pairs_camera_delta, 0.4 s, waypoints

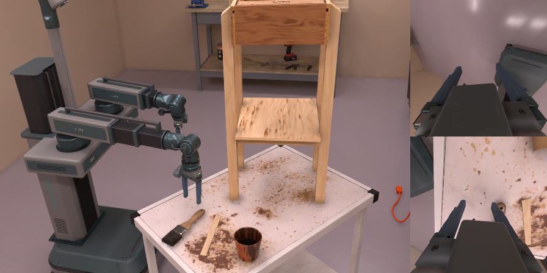R -51 243 1746, 2 89 45, 74 28 -61, 60. L -125 -27 2172, 0 50 86, -5 86 -50, 80. Camera 1096, -7 -87 -49

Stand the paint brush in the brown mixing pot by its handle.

R: position x=+17 y=+38 z=-69 rotation rx=-0.6 ry=-4.6 rz=-2.7 | L: position x=+0 y=+0 z=+0
